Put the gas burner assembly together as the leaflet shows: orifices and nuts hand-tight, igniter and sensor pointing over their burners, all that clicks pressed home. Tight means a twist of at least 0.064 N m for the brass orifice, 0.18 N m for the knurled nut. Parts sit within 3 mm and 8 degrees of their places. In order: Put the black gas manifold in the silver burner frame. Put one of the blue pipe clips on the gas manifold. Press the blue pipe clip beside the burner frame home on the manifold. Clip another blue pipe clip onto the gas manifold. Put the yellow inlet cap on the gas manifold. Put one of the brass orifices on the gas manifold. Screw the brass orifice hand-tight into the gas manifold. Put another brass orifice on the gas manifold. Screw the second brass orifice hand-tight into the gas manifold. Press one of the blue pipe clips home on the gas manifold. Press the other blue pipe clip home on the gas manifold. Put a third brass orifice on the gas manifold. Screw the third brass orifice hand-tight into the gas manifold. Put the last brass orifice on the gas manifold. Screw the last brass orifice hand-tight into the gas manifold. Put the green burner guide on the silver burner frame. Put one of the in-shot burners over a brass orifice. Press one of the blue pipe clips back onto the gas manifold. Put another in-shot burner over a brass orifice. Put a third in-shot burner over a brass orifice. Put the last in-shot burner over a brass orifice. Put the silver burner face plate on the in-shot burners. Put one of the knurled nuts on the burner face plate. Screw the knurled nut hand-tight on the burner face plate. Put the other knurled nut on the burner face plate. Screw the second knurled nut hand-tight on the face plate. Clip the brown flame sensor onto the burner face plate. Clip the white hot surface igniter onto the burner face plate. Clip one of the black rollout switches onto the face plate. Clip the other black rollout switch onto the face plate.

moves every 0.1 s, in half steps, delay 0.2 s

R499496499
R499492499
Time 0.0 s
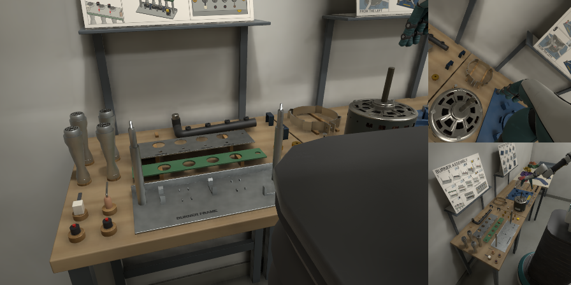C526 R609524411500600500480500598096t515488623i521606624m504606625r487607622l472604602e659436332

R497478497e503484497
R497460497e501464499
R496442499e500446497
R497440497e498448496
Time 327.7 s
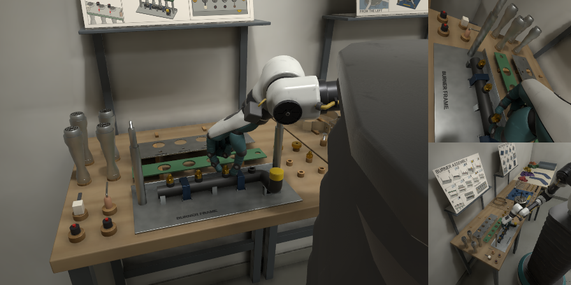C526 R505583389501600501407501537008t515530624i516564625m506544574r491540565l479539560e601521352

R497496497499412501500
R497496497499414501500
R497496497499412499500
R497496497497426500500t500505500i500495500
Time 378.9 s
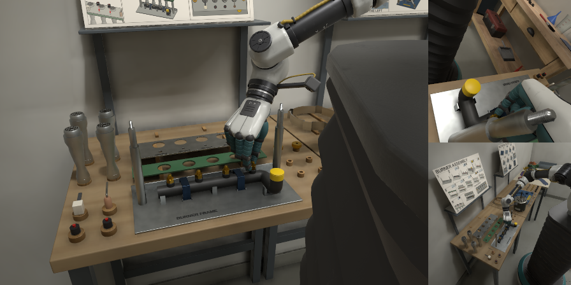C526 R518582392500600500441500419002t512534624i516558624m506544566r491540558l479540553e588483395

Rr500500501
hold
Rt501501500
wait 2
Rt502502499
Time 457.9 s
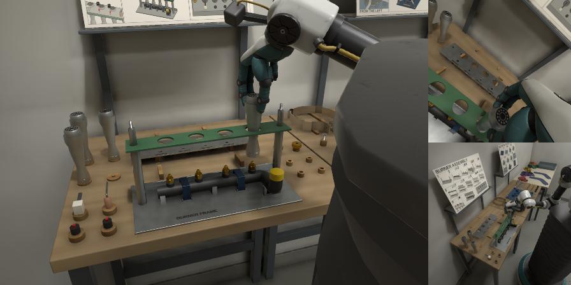C526 R519548393499600500465500594031t515523624i524569625m506569625r490543556l478542551e593531335

hold
hold
hold
R498500496
R499504499
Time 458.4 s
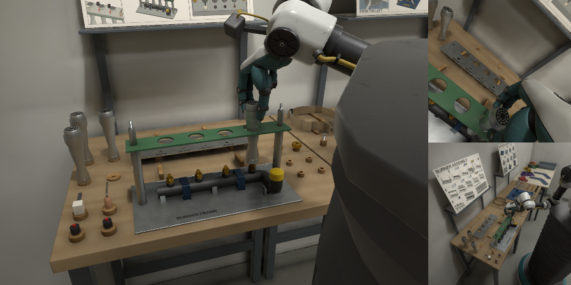C526 R519551393499600500465499594031t515523624i524569625m506569625r490543556l478542551e594532334

R499508499
R499508499
R497508497
R499506499
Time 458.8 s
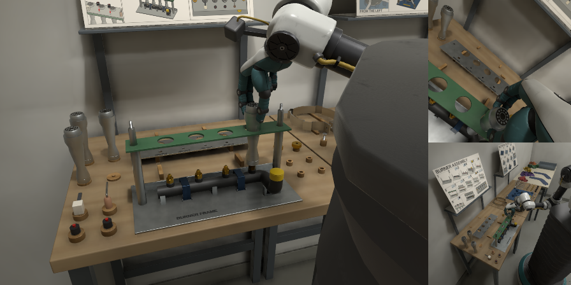C526 R519553393499600500465499594031t515523624i524569625m506569625r490543556l478542551e594532333

R499504499
R499504499
hold
R499496499
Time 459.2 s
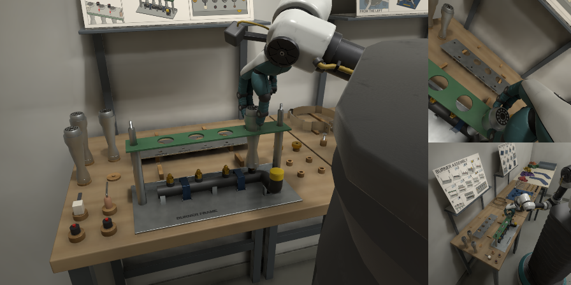C526 R519554393499600500465499594031t515523624i524569625m506569625r490543556l478542551e595532332

hold
hold
hold
hold
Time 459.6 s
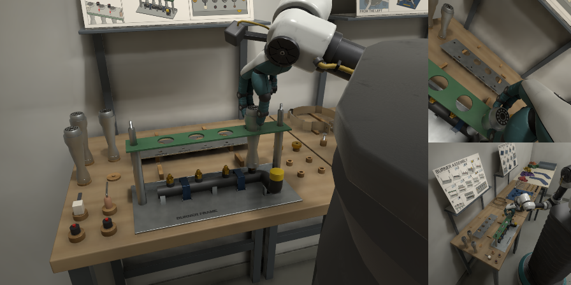C526 R519554393499600500465499594031t515522624i524569625m506569625r490543556l478542551e595532332

hold
R497498497t501516496i499491497m500493497
Rt500506499i500497499m500497499
Rt500499500i500501500m500501500
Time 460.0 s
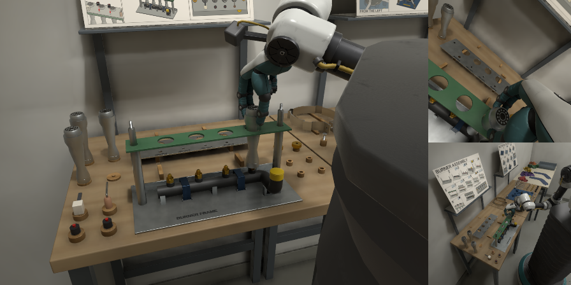C526 R519554393499600500465499594031t515522624i524569625m506569625r490543556l478542551e595532332

Rt500497500i500503500m500503500
Rt500496500i500505500m500505500
Rt500492500i500510500m500510500r500499502l500499501
Rt500495500i500507500m500508500r500498506l501498505
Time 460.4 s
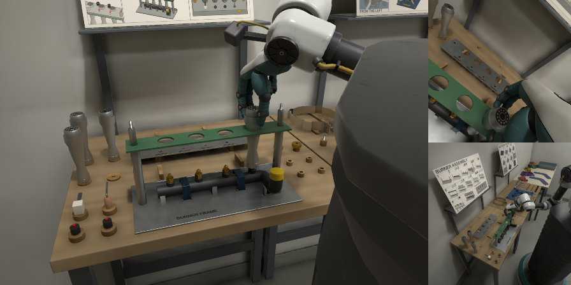C526 R519554393499600500465499594036t515520624i524571625m506571625r490543556l478542551e594532332

Rm500504500r500498504l500499504
Rr500497504l501498504
Rr500498504l501498503
Rl501499503
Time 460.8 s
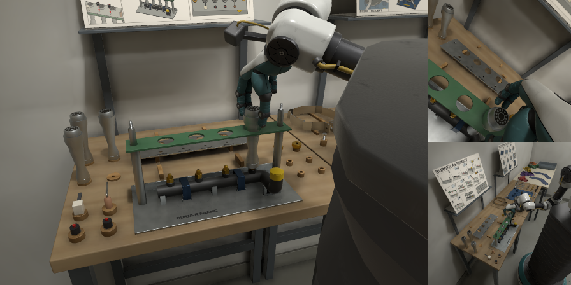C526 R519554393499600500465499594050t515514624i524579625m506579625r490541560l478540555e594532332

hold
Rr500500502
Rl500500501
R499490499r500501501
R499476499
R494460500500496503500
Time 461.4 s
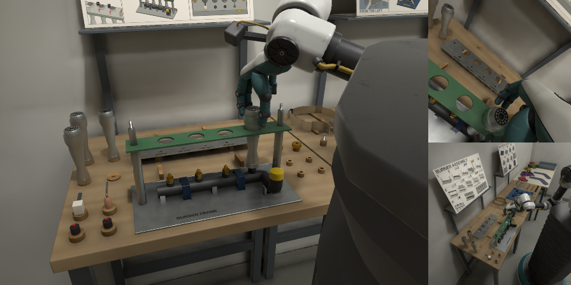C526 R519554393499600500465499594050t515514624i524579625m506579625r490539565l479539559e594532332

R486452500499488504500
R477456503497478506500
R470470505495468509500
R469486506493462510500
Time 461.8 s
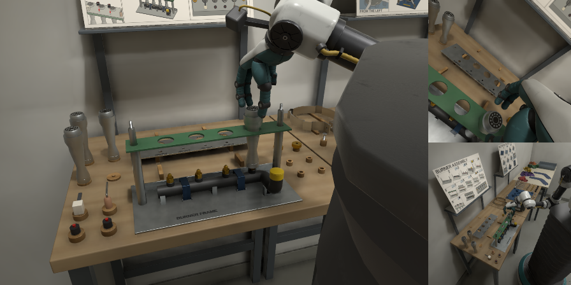C526 R518548393497600500462499592050t515514624i524579625m506579625r490540566l479538559e595531336

R469494506492460512500
R470498508490460513500
R470500508489462512500
R472502509487462510500
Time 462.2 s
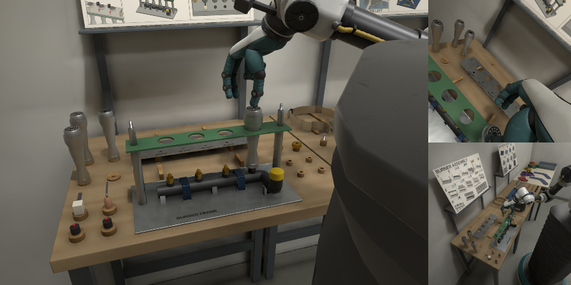C526 R513544394492600495441499581050t515514624i524579625m506579625r490540566l479538559e603522352

R473502510487460510500
R478504515487460510500
R482504516487460510500
R485506519487462507500
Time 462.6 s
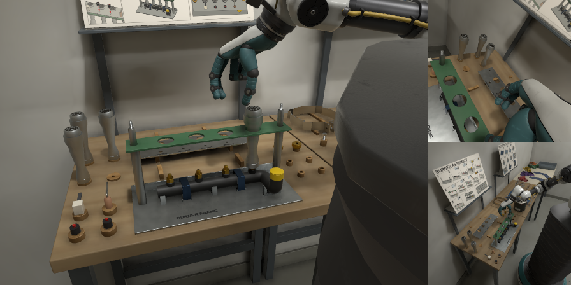C526 R508545396488598485422500563050t515514624i524579625m506579625r490540566l479538559e611507369

R489504520487462507500
R491506521486462506500
R495506523486462506500
R496508521485462505500
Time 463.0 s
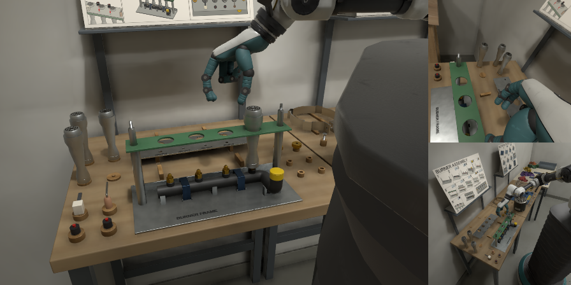C526 R505546399488596475410501543050t515514624i524579625m506579625r490540566l479538559e610495379

R498510520486462503500
R495512517484460502500
R495512517486460500500
R493514516486460500500
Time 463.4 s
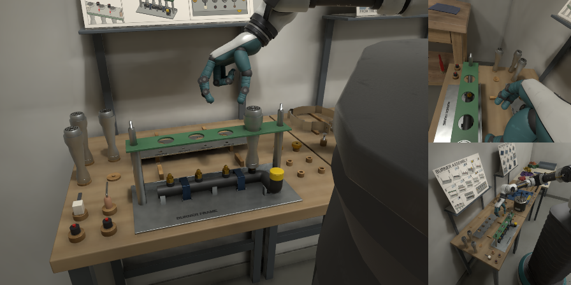C526 R505548403494592462401500516050t515514624i524579625m506579625r490540566l479538559e603497382

R493516516487460499500
R492520514486460497500
R492522514487460496500
R492526514489462495500
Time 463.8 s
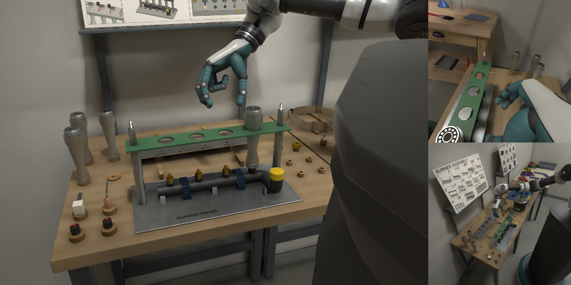C526 R504551407505588453401500489050t515514624i524579625m506579625r490540566l479538559e585506381

R495528511491468495500
R496530507493472496500
R499522501494482497500
R500508497497490497500
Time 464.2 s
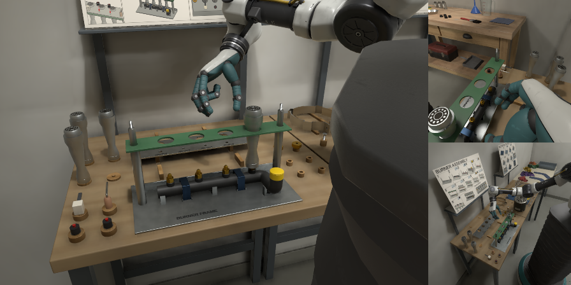C526 R503557410519583448406500465050t515514624i524579625m506579625r490540566l479538559e561506381

hold
R503496497
hold
hold
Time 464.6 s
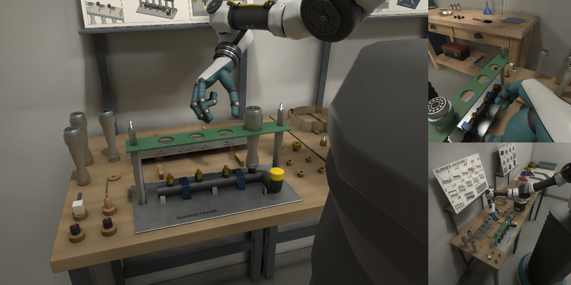C526 R503560410525581448410500457050t515514624i524579625m506579625r490540566l479538559e550502382

hold
hold
R503494494
hold
R504494496
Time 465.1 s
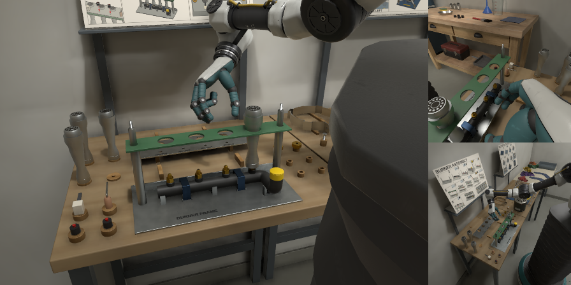C526 R503560410525581448410501457050t515514624i524579625m506579625r490540566l479538559e550502382

hold
hold
hold
Rt500499501i499502501m500498499
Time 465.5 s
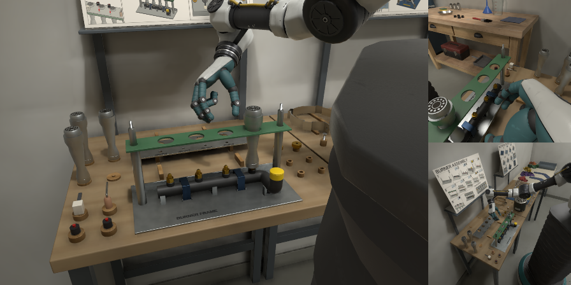C526 R503559410525582448410501457050t515514624i524579625m506579625r490540566l479538559e551503382

Rt500492502i497510502m499485493
Rt500483501i495518501m499469474
Rt500478498i494521498m500471461
Rt500483497i494515497m501483461
Ri498507498m500495477
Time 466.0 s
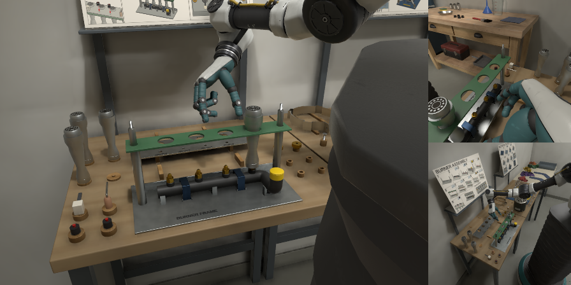C526 R503559410525582448410501457058t515501626i520595627m505553607r490540566l479538559e551503382

Ri498502499m501499491
Rm500499497
Rt500503501i499498501
R504502490t501507502i500492502m500500499
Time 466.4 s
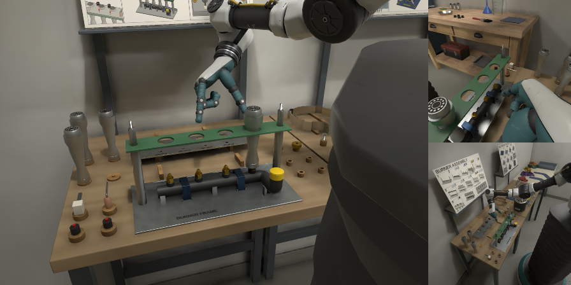C526 R503559410525582448410501457071t515488623i516605624m506544576r490540566l479538559e551503382

R507510484t501509503i500490503m500500498l500501500
R509516479t500508500i500496500m500500499
R511516477t500510500i500495499
R509516476t500507499m500500501
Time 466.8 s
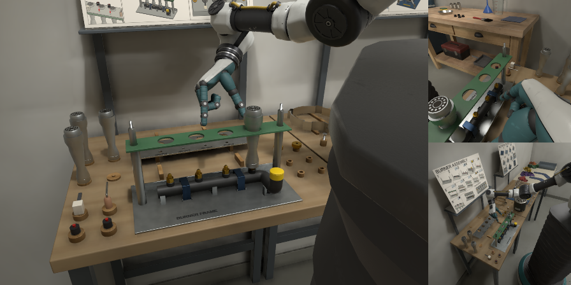C526 R504561409525582448410501457058t515496625i515595627m506543574r490540566l479539559e552504381

R509516476t500508499i500496498
R508516477t500509500i500493499
R509518479t500503500i500497500
R509518479t500503500i500495500
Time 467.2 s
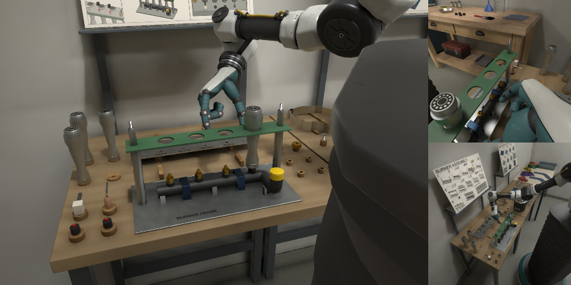C526 R505565405525582448410501457044t515507625i515589626m506543574r490540566l479539559e557508379

R511518477t500503500i500496500
R511522474
R512530473t500503500i500495500
R514536471t500503500i500495500
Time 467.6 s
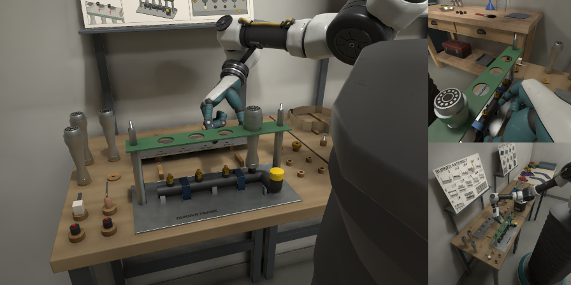C526 R507569401525582448410501457036t515512625i515583626m506543574r490540566l479539559e560511377

R514538471t500503500i500495500
R511528477t500503500i500495500
Rt500504500i500495500
Rt500504500i500495500
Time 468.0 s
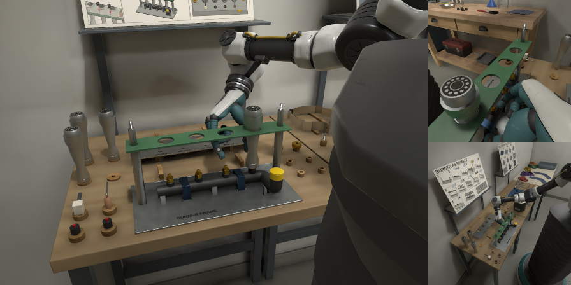C526 R509577396525581448410501457030t515515625i515577626m506543574r490540566l479539559e563514374

Rt500505500i500495500
Rt500505500i500495500
Rt500505500i500494500
Rt500505500i500494500
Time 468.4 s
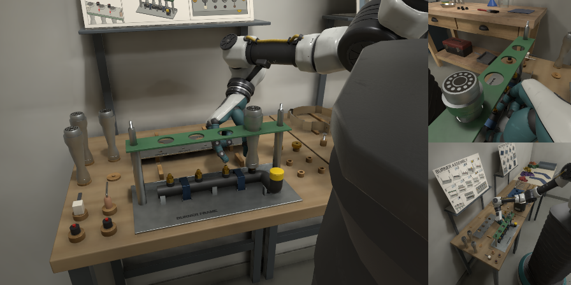C526 R510578395525582448410501457022t515520625i516571626m506543574r490540566l479539559e564515373

Rt500505500i500494500
Rt500505500i500494500
Rt500506500i500494500
Rt500506500i500494500
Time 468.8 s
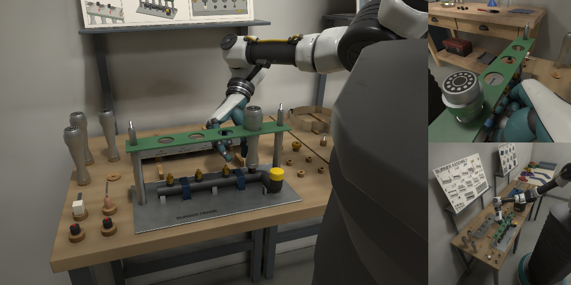C526 R510578395525582448410501457012t515526625i516564626m506543574r490540566l479539559e564515373

Rt499506500i500494500
Rt500506500i501493500
Rt500506499i501493499
R501498496t500506499
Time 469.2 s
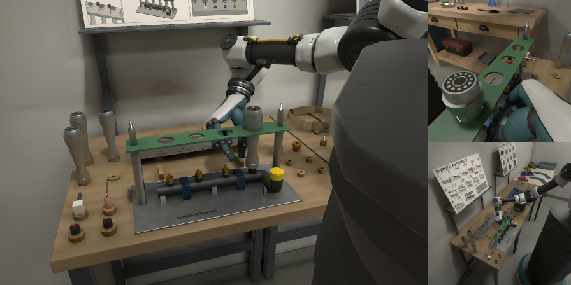C526 R510578395525582448410501457003t515532625i516557626m506543574r490540566l479539559e564515373

R501502493501500501500t500505500
R501508490t500504500
R503510489t500505500
R504510490t500506498i501494498m500500499
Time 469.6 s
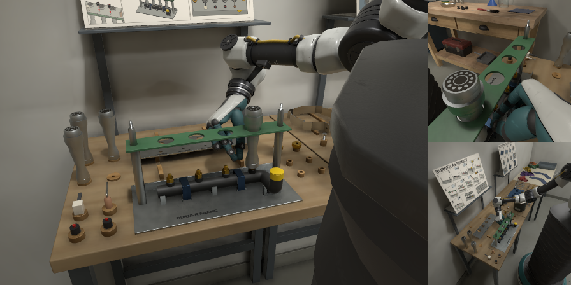C526 R510578395525582448410500457000t515539625i517552626m506543574r490540566l479539559e564515373

R505510489t501513495i502486495m500500497r500500498l500500498
R503510489t502520491i504478491r500500497
R503504491t502521491i504478490m500500497l501500497
Rt502518493i503482492m500500497r500500497
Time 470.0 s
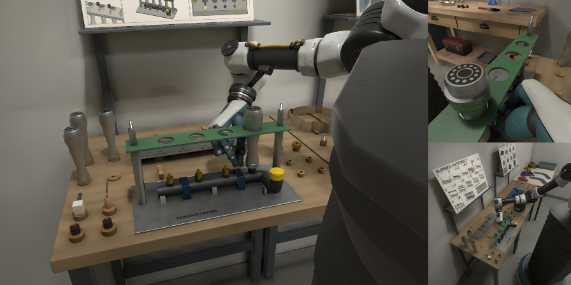C526 R510581393525582448410500457000t515541624i517551625m506543572r490540564l479539558e564516371

Rt502511496i501491496m500500497r500500497l501501498
Rt503518493i502484493m500500497l500500498
Rt504523491i504479490m500500497r500500497l500500498
R500498497m500500497l500500498
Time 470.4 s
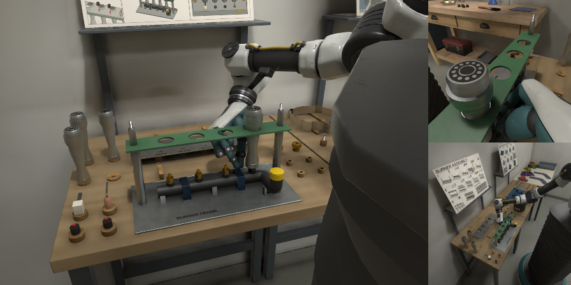C526 R511582393525582448410500457000t514541624i517550625m506543569r491540561l479540555e565517371

R500500497m501500497r499501498l500501498
R500502497r499501498l500501498
R500502497t504521491i504479490m500501498
R500502497r500501499l500501499
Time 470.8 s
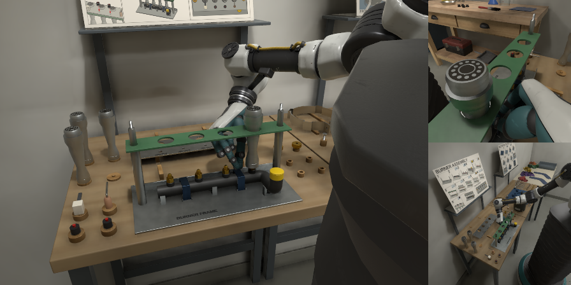C526 R511582393525582448410500457000t513542624i517551625m507544565r490541558l479540553e564517371

R500502497m500501499
R500504497r500502499
R501506496i504478490
R500508494
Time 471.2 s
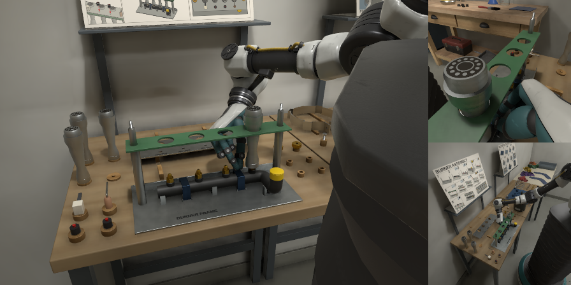C526 R510583393525582448410500457000t514542624i517551625m507545563r490542557l478542551e564517371

R500496497t503520492i504479491
R501496496t502516494i503483493
Rt502511496i502489496m500500501r500500501l500500501
Rt502501500i500501500m500499504r500499504l501499503
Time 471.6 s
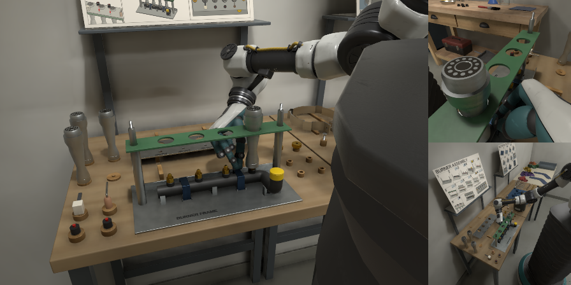C526 R510583393525582448410500457000t514542624i517550625m507545563r490543556l478542551e563516371

R501498496m500499507r500498506l501498505
Rt502503500i500499500m500499507r500498506l501498505
Rt501503499i500499500m500500505r500499505l500499504
Rt502514496i502489496
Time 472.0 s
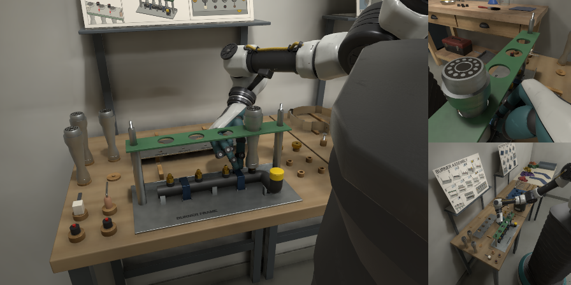C526 R510583393525582448410500457000t514540625i517551625m507544569r490541561l479540555e563517371

Rt503520492i503482492m500500498r500501498l500501498
Rt503520492i503481492m500500497r500500497
Rm500500497r500500497
Rt503520492i503481492m500500497r500500497l500501498
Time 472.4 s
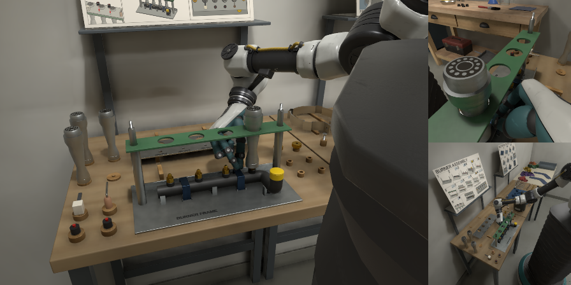C526 R511583393525582448410500457000t514542625i518551625m507544571r490541563l479540557e564517371

Rt503517493i502483493m500500497l500501498
Rt503511496i502489496m500500497r500501498l500500498
Rt501501500i499500500m500500501r500500501l501499501
Rm500500504r500500503l501499503
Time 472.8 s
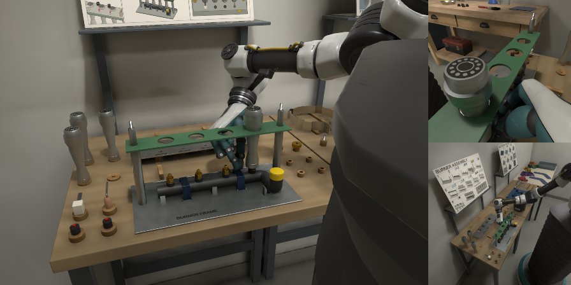C526 R511583393525582448410500457000t513542625i519550625m507544567r490541560l478541554e564517371

Rt502512496i501489496m500500505r500499504
Rt503519493i503482493m500500501r499500500l500500501
Rt503518493m500500497r500500497l500500498
Rt502509497i501492497
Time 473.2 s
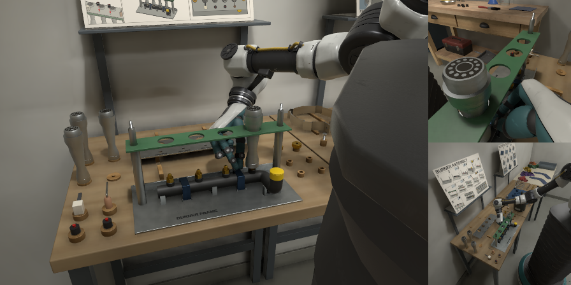C526 R510583393525582448410500457000t514541625i517551626m507544570r490541562l479540556e563517371

Rt501501500i498501500m500500501r500500501l500500501
Rm500500504r500500503l500499503
Rm499500505r500500504l500499503
Rt502511496i502491497
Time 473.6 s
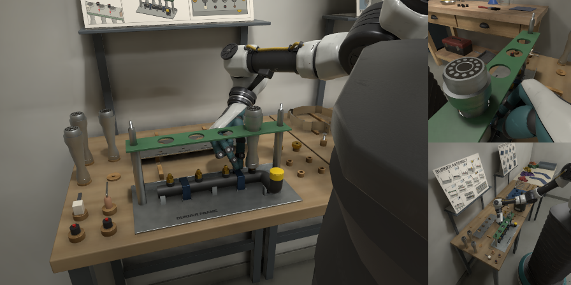C526 R510583393525582448410500457000t514541625i517551625m507543569r490541561l479540556e563517371

Rt502512496i502490497m500500499r500500499l501501499
Rt502510497i501492497m500500497
Rt502511497i501491497m500500499r500500499
Rt503519493i503482493m500500498r500501498l500500499
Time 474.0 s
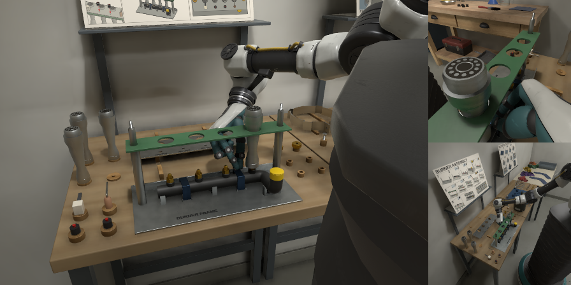C526 R510583393525582448410500457000t514541625i517551625m506544571r490541563l479540557e563517371

Rm500500497r500500497l500500498
Rt502507498i501494498r500500497
R501494496t502501499i500501500m500500501r500500501l500500501
R501490496t503511496i502490496m500500503r500500503
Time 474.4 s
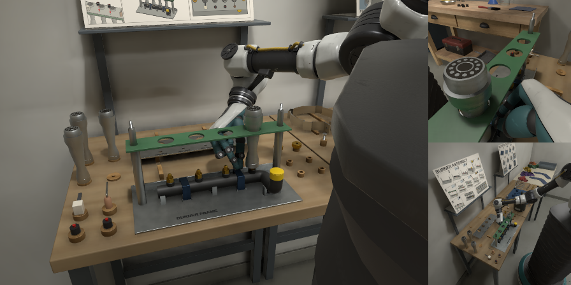C526 R510583393525582448410500457000t513542625i517550625m506544568r490541560l479540555e564517371

R499482499t504521492i504480492m500500501r500500501l500500501
R494476506t504524490i504477490m500500497r500500497l500501498
R493474510t504522491i504479490r500500497
R493474513t503501500i500501500m500501498r499501498
